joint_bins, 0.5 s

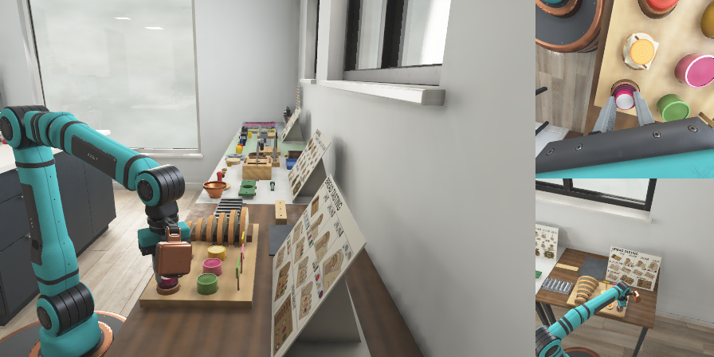R joints 52 -9 113 0 76 29, 365 -395 59, 0 0 -100, 99 15 0, 31. Base. Camera 318 -1196 520, 34 90 -27, 94 -35 1

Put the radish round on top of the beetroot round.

128 128 128 128 128 128 103 128 128 128
